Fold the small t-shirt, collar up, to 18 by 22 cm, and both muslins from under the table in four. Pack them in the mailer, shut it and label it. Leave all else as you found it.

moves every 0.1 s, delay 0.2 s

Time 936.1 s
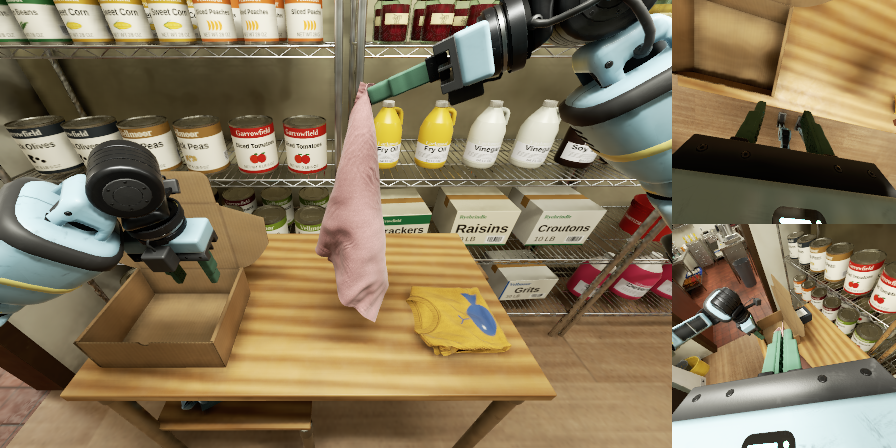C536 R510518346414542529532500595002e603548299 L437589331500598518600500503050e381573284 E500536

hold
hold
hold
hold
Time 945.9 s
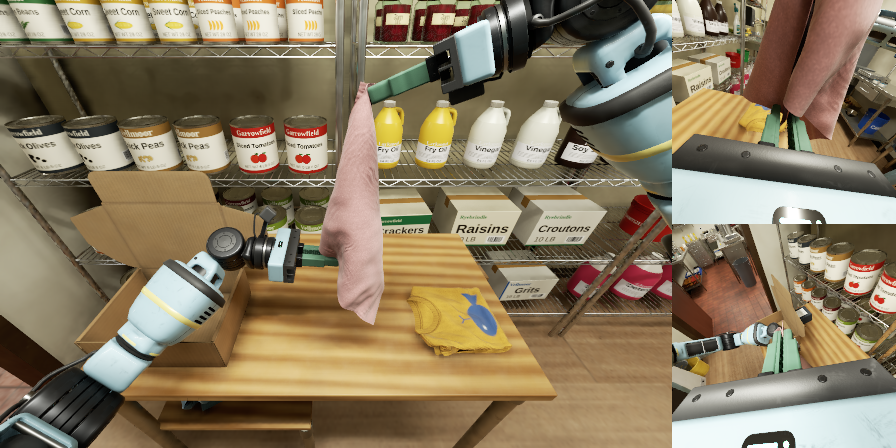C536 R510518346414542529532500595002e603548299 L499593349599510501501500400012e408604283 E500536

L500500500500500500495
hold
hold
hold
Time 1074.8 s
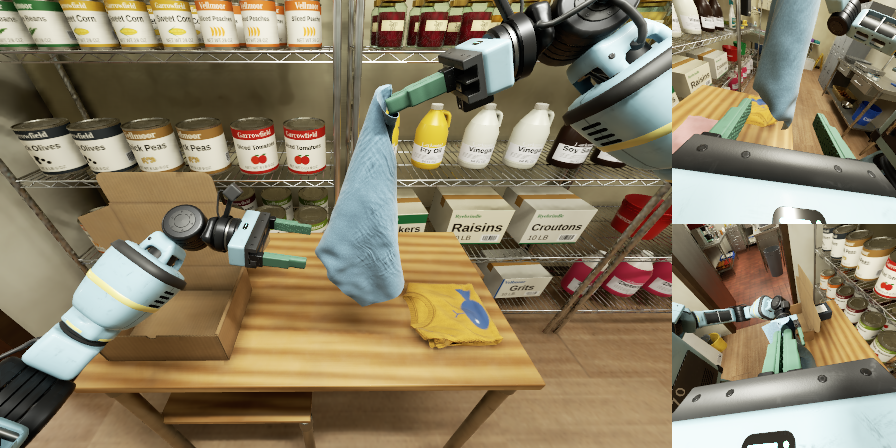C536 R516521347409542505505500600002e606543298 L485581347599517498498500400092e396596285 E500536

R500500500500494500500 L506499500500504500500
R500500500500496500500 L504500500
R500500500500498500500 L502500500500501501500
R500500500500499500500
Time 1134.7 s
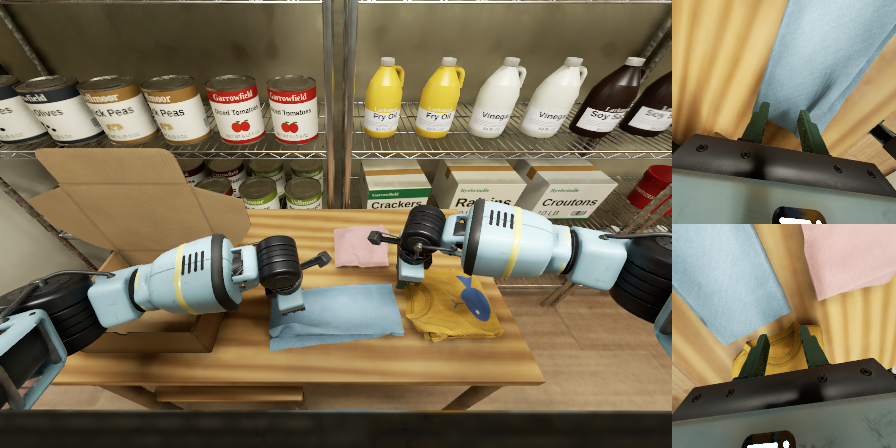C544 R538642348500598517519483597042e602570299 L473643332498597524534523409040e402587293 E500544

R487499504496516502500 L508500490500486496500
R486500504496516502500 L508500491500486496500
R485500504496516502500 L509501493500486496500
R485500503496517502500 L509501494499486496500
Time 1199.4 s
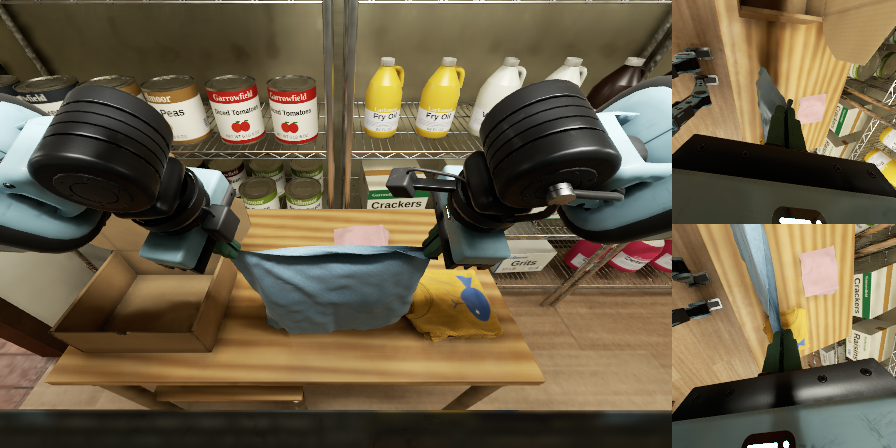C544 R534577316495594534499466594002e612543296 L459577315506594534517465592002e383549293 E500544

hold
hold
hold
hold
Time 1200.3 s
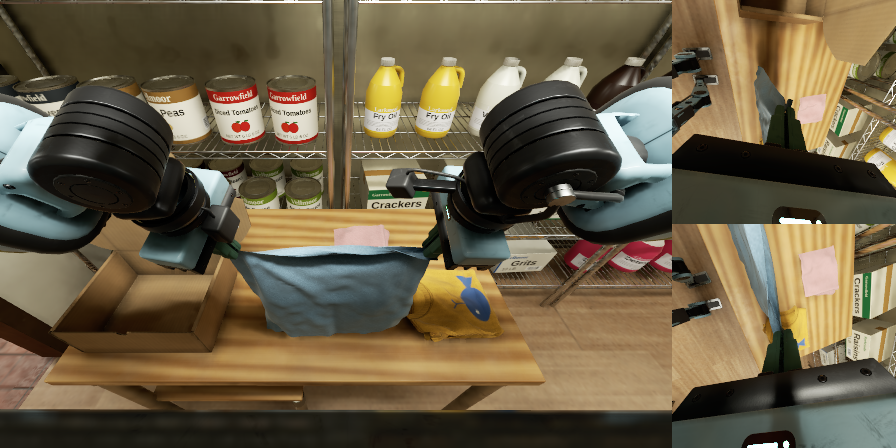C544 R534578315495594534499466594002e612544295 L459578314506594534517465592002e382551292 E500544

R500517501502501499500 L501517501502500500500
R501515509503501499500 L500514508503500500500
R500513517504500499500 L499513517503499501500
R500512522504500499500 L500512522504499501500
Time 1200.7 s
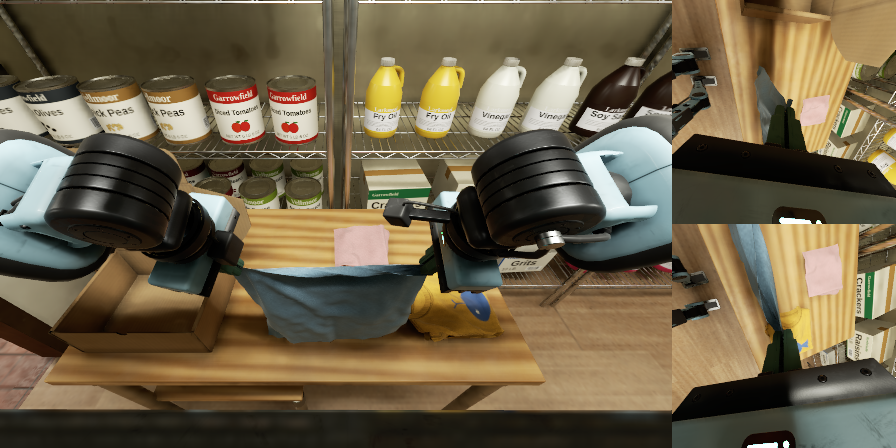C544 R534585314496593537500463593002e612548296 L459585314505593537517463591002e382555291 E500544

R500512523503500499500 L501512522504500501500
R500513521503501500500 L500513521504500501500e500504499
R500513519504501500500 L500513519504500500500e500504499
R500514517504500500500 L500513518504500500500
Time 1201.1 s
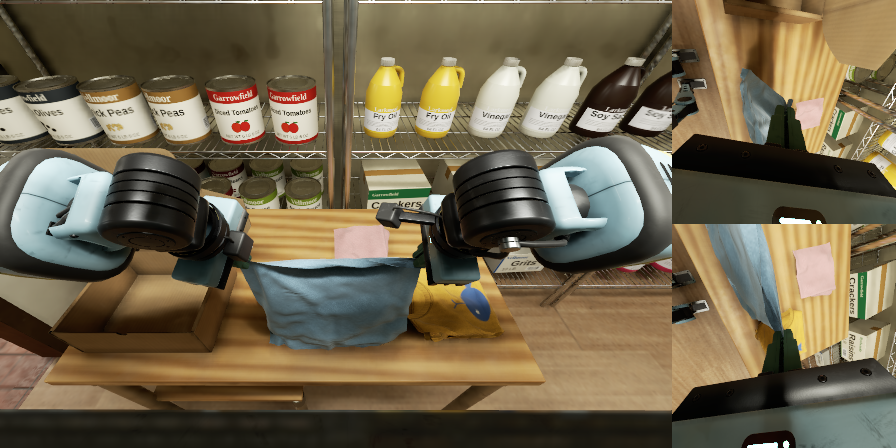C544 R534591323497591541499459591002e612552296 L459591322504591542517458589002e382558291 E500544

R500515517504500499500 L500515517504500500500
R500514517504500499500 L500514517504500500500
R500514517504500500500 L500515516504500500500
R499515516504500500500e499505500 L500515516504500500500
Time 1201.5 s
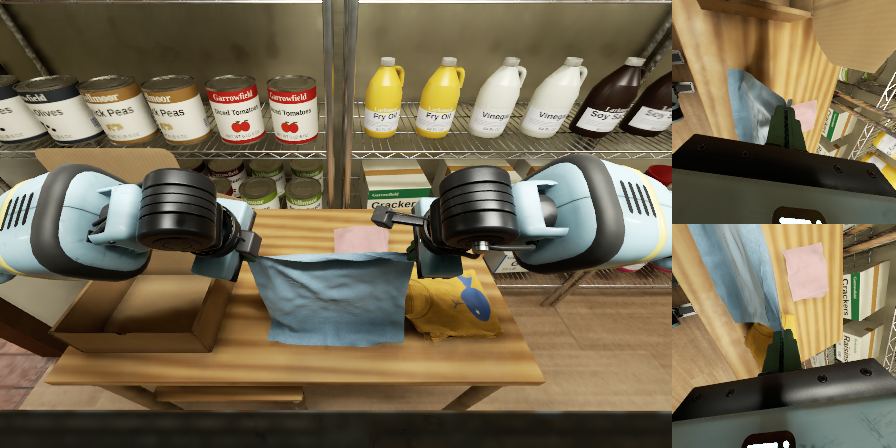C544 R534597330498589546500454589002e611555296 L459597330503588547516453587002e382561291 E500544

R500516516504500500500 L500516516504499501500
R500515516504500500500 L501516515503499501500
R500516516503501500500 L501516515503500500500
R500517515504501499500 L500516516504500500500
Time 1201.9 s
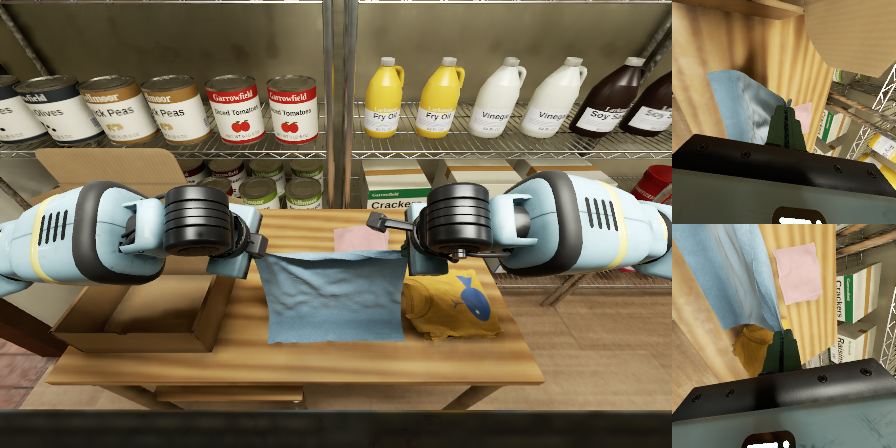C544 R534604338498586551500449586002e611559296 L459603337502586551516449584002e384565291 E500544

R500517515504500499500 L499517515504500500500
R500517514504500500500 L500517514504500500500e502506500
R500517514504500500500 L501518514504500500500
R500518514504500500500 L501517515504500501500
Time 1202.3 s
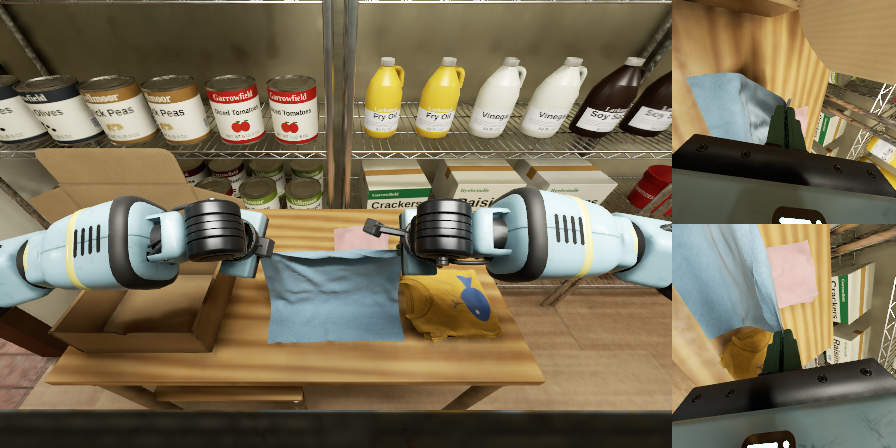C544 R534611344499583556500444583002e609563296 L459611343502583556516445582002e385568291 E500544

R500518514503500500500 L500518514504500501500
R500518514503500500500 L500518513504500500500
R500519513504501499500 L500519513504500500500
R500519512504501499500 L500519512503500500500
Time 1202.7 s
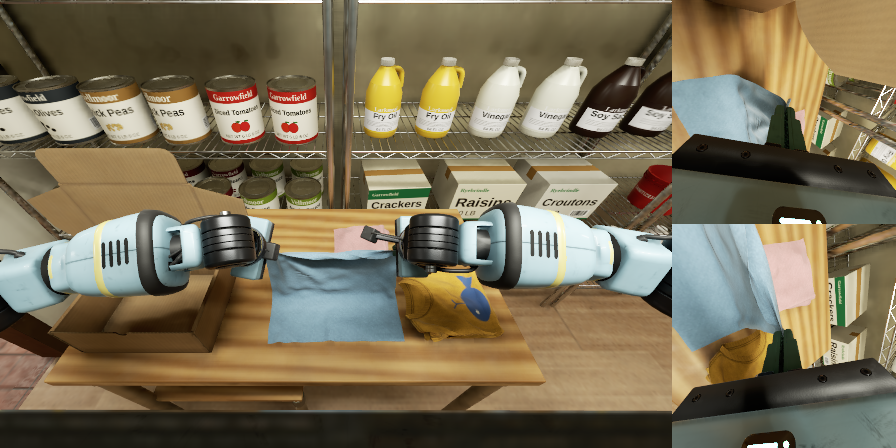C544 R534618350499580560500440580002e607567296 L459618349501580560517441579002e386572291 E500544

R500516510503500500500 L500515509503500500500e504515497
R500510507 L500511507e503514496
R500505503501500500500
R500501501 L500501501501500500500
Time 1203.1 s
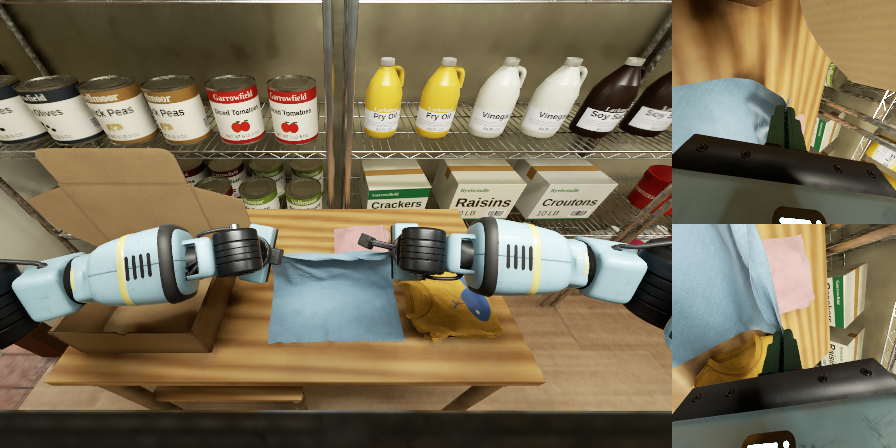C544 R533626355500577563500437577002e606571296 L459625354501577564517437576002e388578289 E500544

hold
hold
hold
hold
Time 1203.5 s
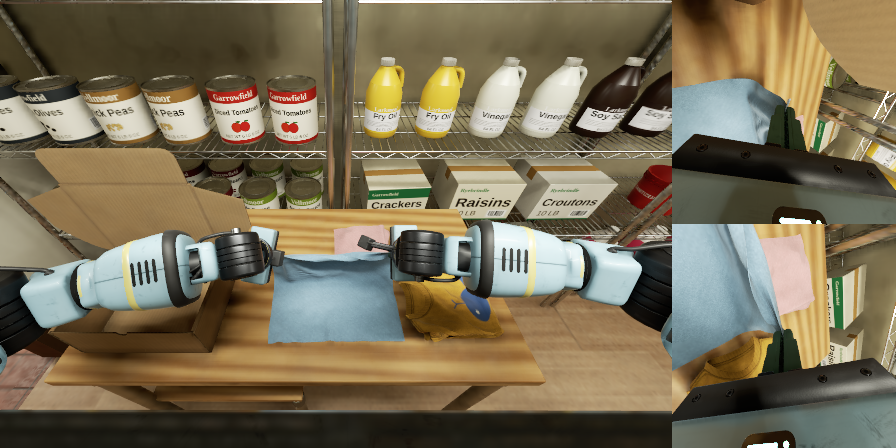C544 R533627355500577564500436577002e605571296 L459627355501577564517437575002e388579289 E500544

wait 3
R501501497 L501501497499499500500
R502503494498500500500 L502502492498499500500
R503505489496499500500 L503504487497499500500e501509496
R503506487496499500500 L503506484496499500500e502514494
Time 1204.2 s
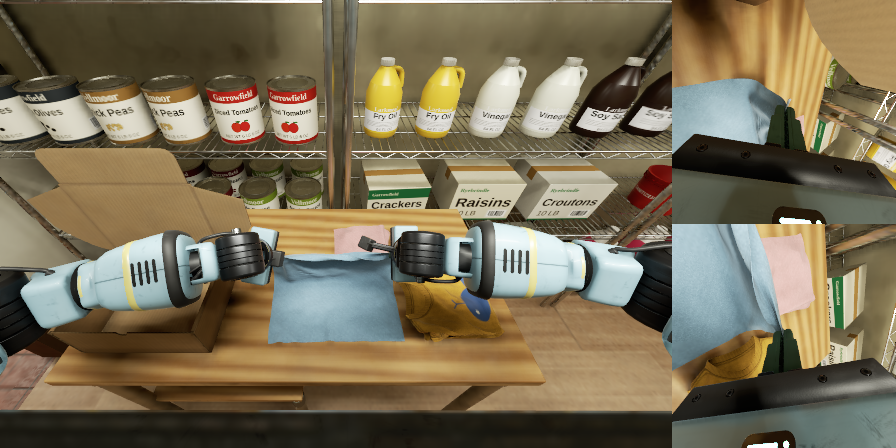C544 R534627354500578563500437578002e606571296 L459627353500578563516438577002e388579289 E500544

R503508486496499500500 L503508483495499500500e502512495
R502509485495499500500 L503509484495500500500
R502509486495499500500 L502509485495500500500
R502510486495500500500 L501509484495499500500
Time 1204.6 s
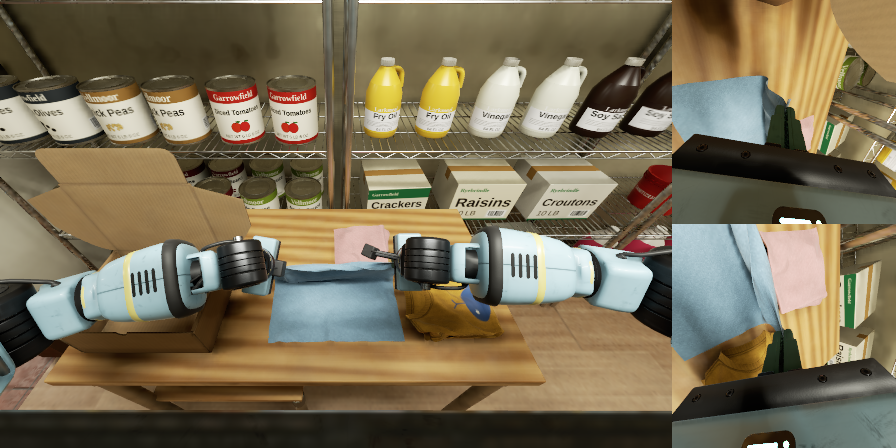C544 R535630348499582558498442582002e608572294 L461630346500582558515443581002e389584287 E500544

R501510485494500500500 L501510484495499500500
R500511485494500500500 L501511485495500500500
R500512486495500500500 L500512486494500500500
R500513486495500500500e500501500 L499513486494500500500
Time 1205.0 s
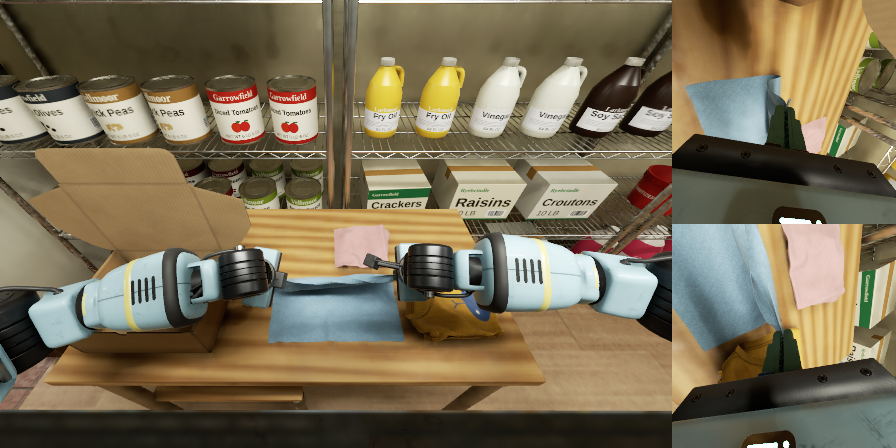C544 R536634342499586551498449586002e609573293 L461634340499586552515449585002e389586286 E500544

R500513486495500500500e499501500 L500513486495500500500
R500513486495500500500 L500513486495500500500
R500513486494500500500 L500513486495500500500e499501498
R500514486494500500500 L500515486494500500500
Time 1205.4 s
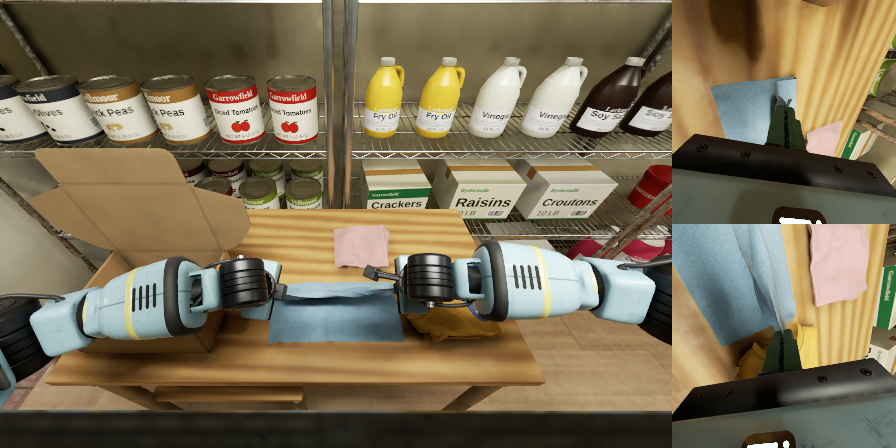C544 R536640336499589545498455589002e609574292 L461640334499589545515456588002e389588284 E500544

R500514487495500500500 L500514487494500500500
R500514487495500499500 L500514487494500500500
R500513487494500499500 L500513487494500500500
R500514487493500500500 L500513487494500500500
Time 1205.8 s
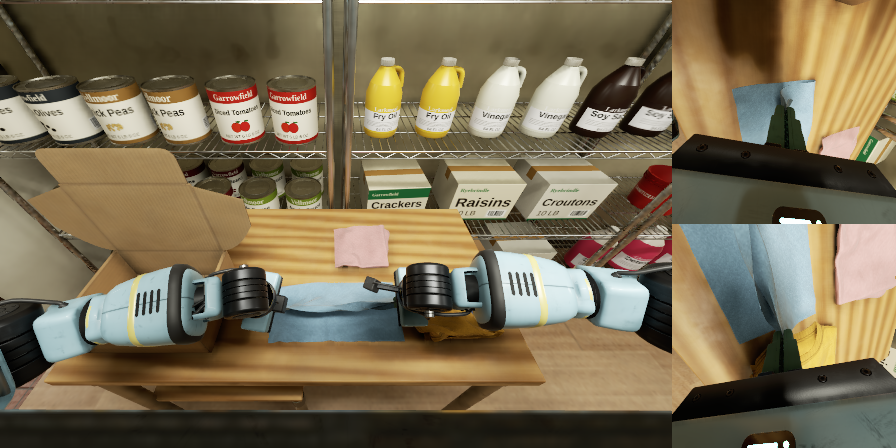C544 R536646330500593537498463593002e609577292 L461646328499593537515464592002e389589283 E500544

R501514487494500500500 L501514487494500500500
R501514487494500500500 L501514488494500500500
R500514488494500500500 L500514488494500500500
R500514489494500500500 L500514488494500500500
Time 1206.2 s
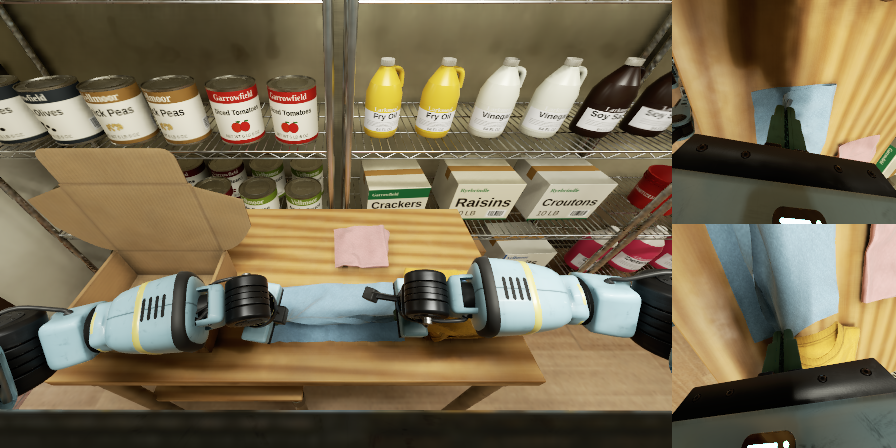C544 R536652324500596528498472596002e608579291 L461652322500596529515472595002e389592282 E500544

R500512491495500500500 L500512490495500499500
R500508493496500500500 L500508493496500499500
R500504496 L500504497
L500502499
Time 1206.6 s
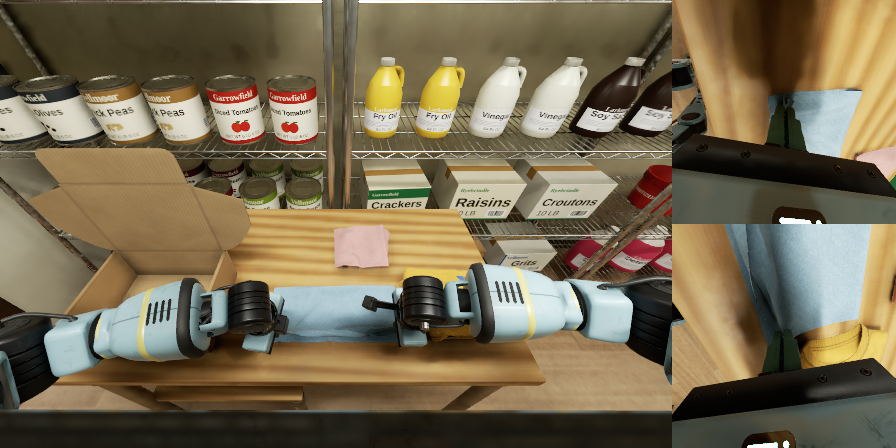C544 R536657320500598521498479598002e608581290 L461657318500598521514479597002e390593281 E500544

hold
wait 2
R500500501 L500499501
R500500502500500500512 L500499502500500500512
hold
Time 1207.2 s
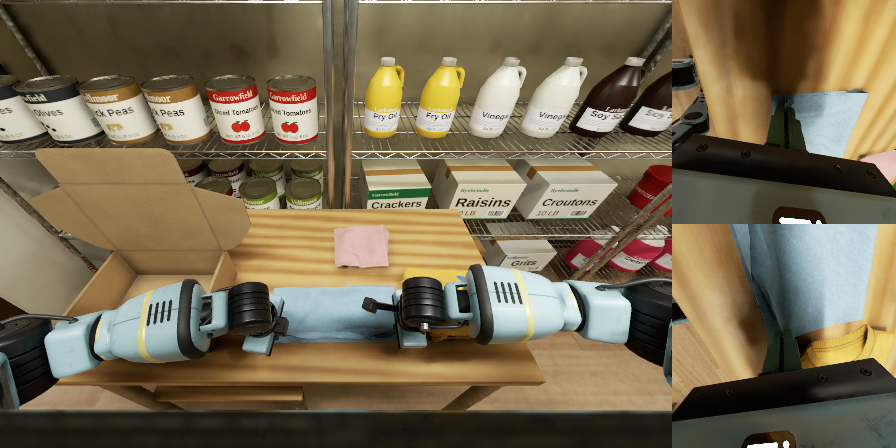C544 R536657320500598521498479598002e608581290 L461657318500598521514479597002e390594281 E500544

R500499500500500500522 L500499501500500500520
R500498498 L500498498e499496503
R500496497500500500509 L500497496500500500508e499496502
R500494497 L500494496
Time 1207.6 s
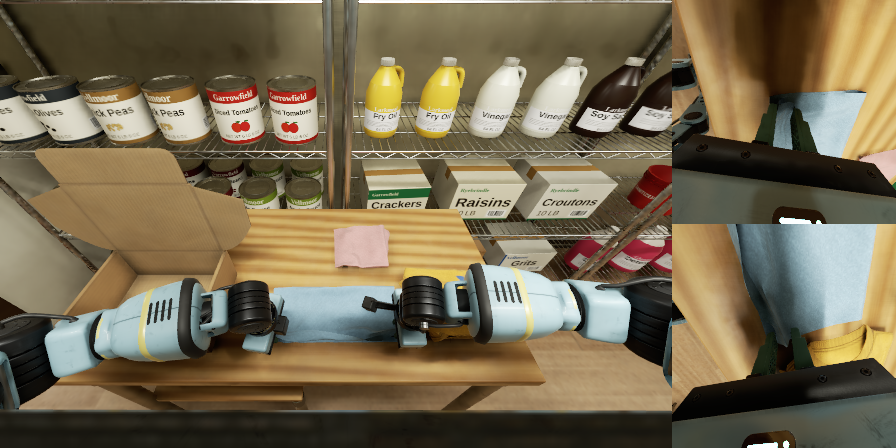C544 R536657320500598521498479598027e608581290 L461657318500598521514479597029e390593281 E500544

R500490497500500500504 L500490498500500500504
R501484499 L500484500
R500477502 L500478502
R499471506 L500471506
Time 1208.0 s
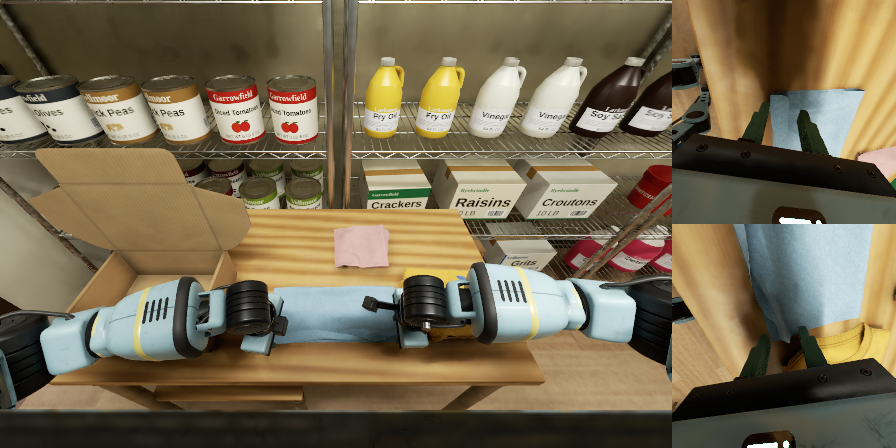C544 R536654319500598521498479598040e609579290 L461654317500598521514479597040e389591282 E500544

R500470509 L499469509
R500480507 L500480507
L500493503500500500503
R500500500 L500500500
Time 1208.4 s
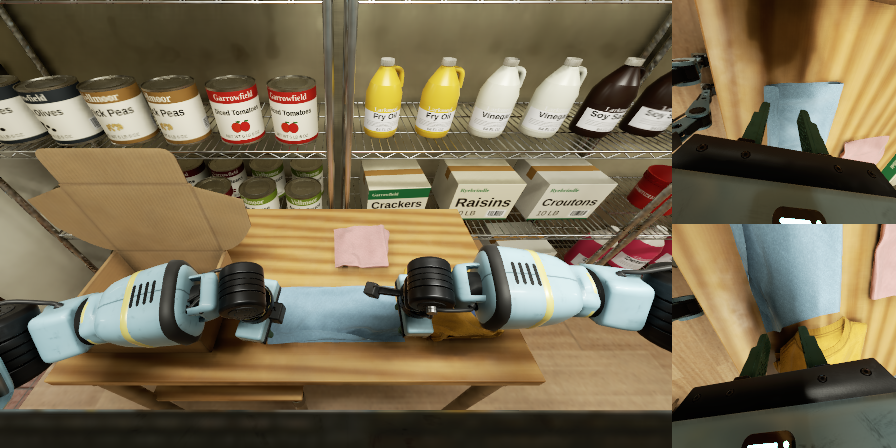C544 R536642322500598521498479598040e610574292 L461642320501598521514479597040e388587284 E500544

hold
hold
hold
R500500504499503500500 L504500500500504501500
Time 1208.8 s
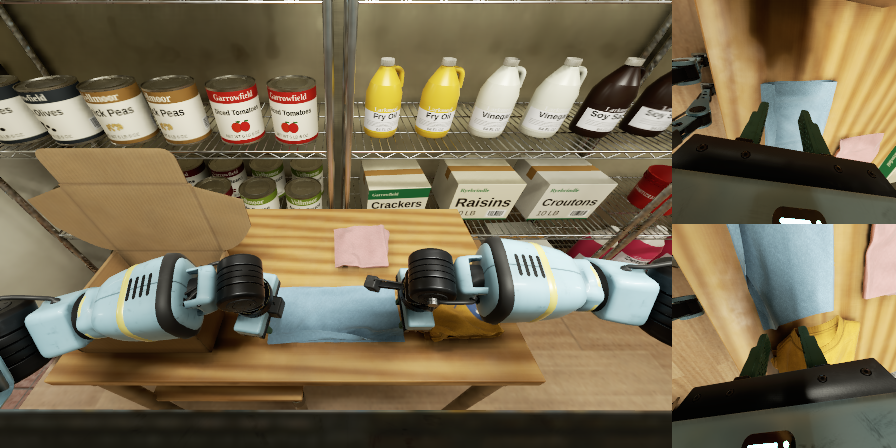C544 R536641322500598521498479598040e610574292 L461641320500598521514479597043e388587284 E500544

R499500509498508501500 L508500499500508502500e506497507
R497499514497512502500 L512500499500512503500e510497510
R495499518495515502500 L515500498501514504500e512498510
R494499519495517501500 L517501497501516504500e513499510
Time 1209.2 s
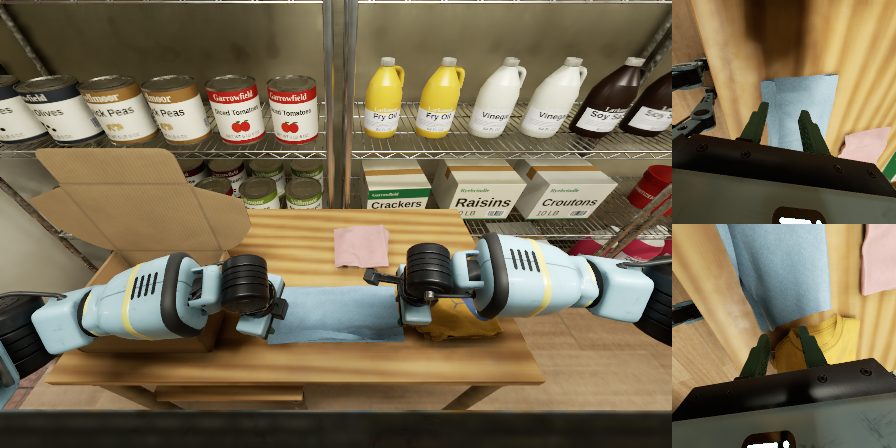C544 R535641326501598518508482598040e608574293 L464641320500598521525480595043e391587287 E500544

R493499519495517502500 L517500498501517504500
R492500517495517502500 L516501498501517504500
R492499516496517502500 L516500498501516503500
R490500515496517501500 L515501498501516503500
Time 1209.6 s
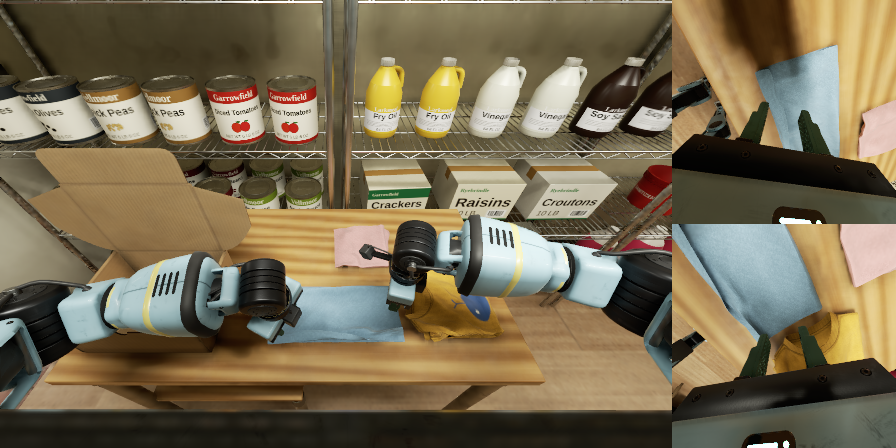C544 R533641334502600510533490594040e601575297 L471641319499597523548480585043e397586291 E500544

R489500513495516501500 L515501499501516504500
R488500511495516502500 L515501499500517504500
R488500510496517502500 L515501498500517503500
R486500508496517500500 L515501498501515503500e513495509
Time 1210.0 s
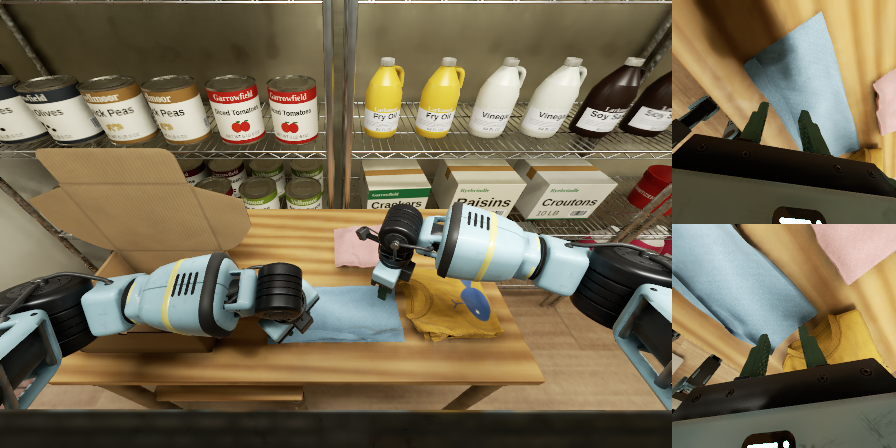C544 R528641339501600502555498583040e594577300 L478642318500597523569483571043e402586294 E500544

R484500506496517499500 L515501498501513504500
R481501506496517499500 L516501499501513504500
R478502507497517498500 L516502499501513504500
R475503507497517498500 L516503499500513504500
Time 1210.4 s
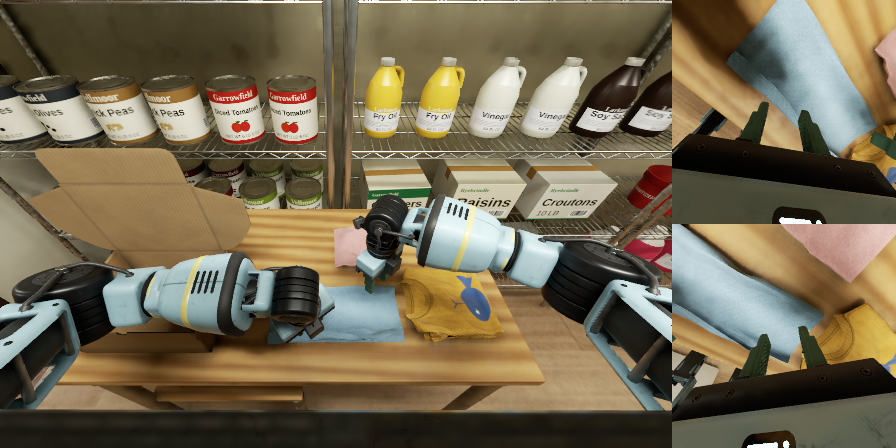C544 R521641342501600495575502566040e585578303 L485642318500597525583486554043e408584298 E500544

R473503507496517498500 L517503499500513504500
R473505506496517498500 L517504500501513503500
R473506505496516498500 L515505499501513503500
R475507504496516498500 L513506499501513504500
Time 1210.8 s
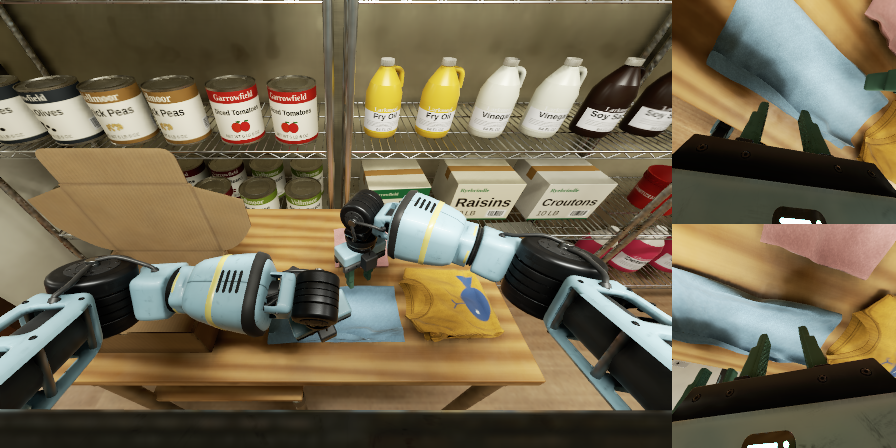C544 R510643345503599489589502545040e570579306 L492644317499597525593491537043e416584301 E500544

R476508504497517498500 L513506500501513504500
R481510504497517498500 L511508500500513504500e512496504
R485511503496517498500 L508509500500513503500e509496504
R490514501497514499500 L505512500501511503500
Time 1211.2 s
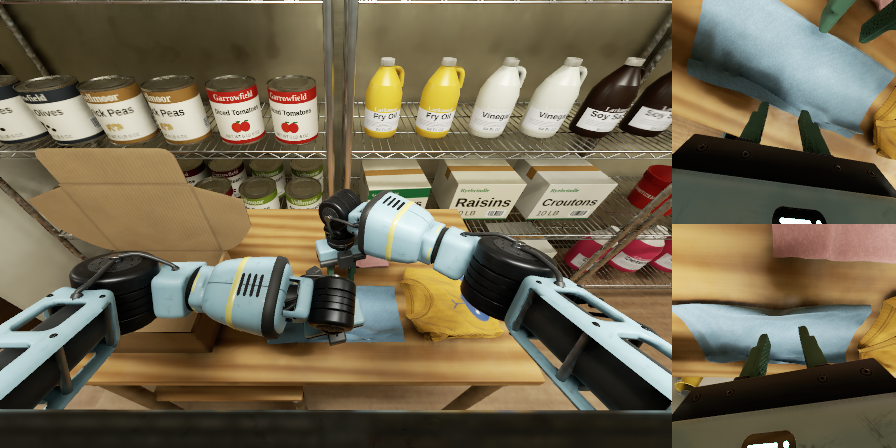C544 R500646347502598483598501522040e556580306 L497647317498596526598497518043e422583303 E500544

R495518500498511499500 L502516500501508502500
R499520500499506499500 L501519500500505501500
R500520500 L500520500
R499513500 L500514499
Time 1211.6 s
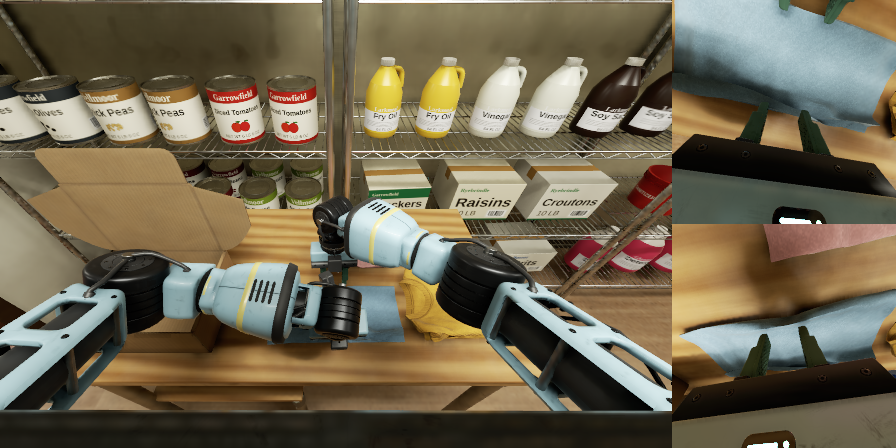C544 R497653347501598479600500505040e548582304 L499653317499596527600500505043e424585302 E500544

L500505499
L500499500500500500497
R501500500 L500500500500500500509
hold
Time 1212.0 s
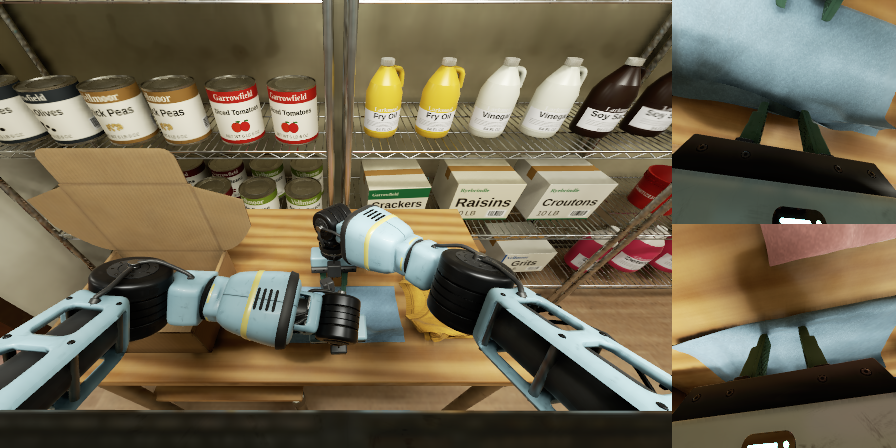C544 R497657347501598479600500505040e546583303 L499657317499596527600500505043e424586301 E500544

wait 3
R500501500 L500501501
R500502500
R499503500 L500502501
R499503500 L500503501
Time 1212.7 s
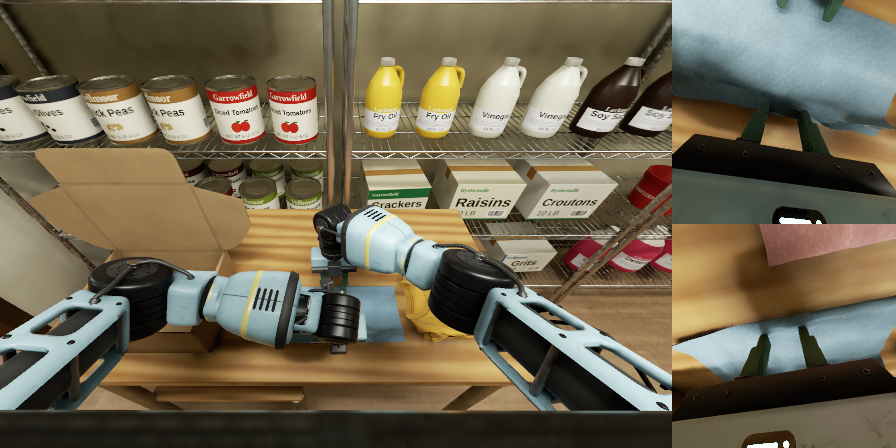C544 R497657347501598479600500505040e546583303 L498657317499596527600500505042e424587301 E500544

R500503500 L500503501
R501503500 L500503501
hold
hold
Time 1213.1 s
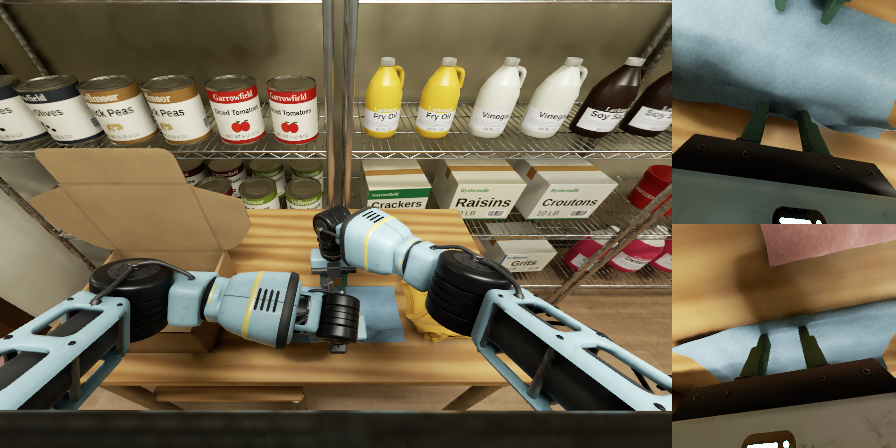C544 R497658347501598479600500505040e545583302 L499658318499596527600500505042e425587301 E500544

hold
hold
R500501501 L500501500
R500503501 L500503500
R500503500 L500504500
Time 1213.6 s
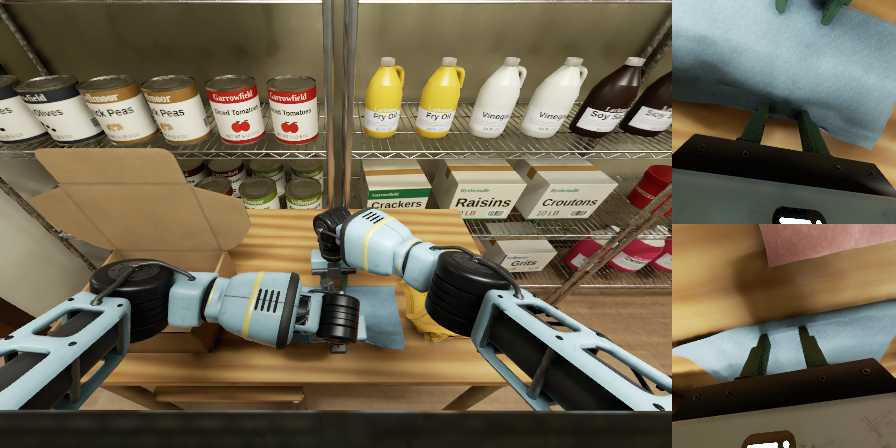C544 R497659347501598479600500505040e545583302 L498658318499596527600500505042e425587301 E500544

R500503499 L500504500
R500503500 L500503500
R500504500 L500503500
R500504500 L500504500
